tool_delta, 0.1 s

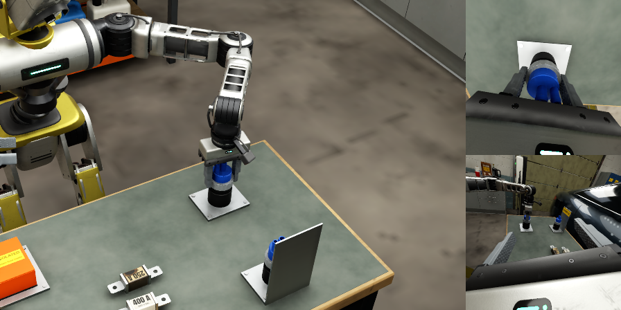R -362 1045 1170, 97 7 23, 24 -42 -88, 110. L 74 1271 1366, 0 100 0, -92 0 -40, 58. Base. Camera 1349, 5 66 75, 100 -8 0

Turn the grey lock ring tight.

R500500500 L499499501500500554490 B500500500
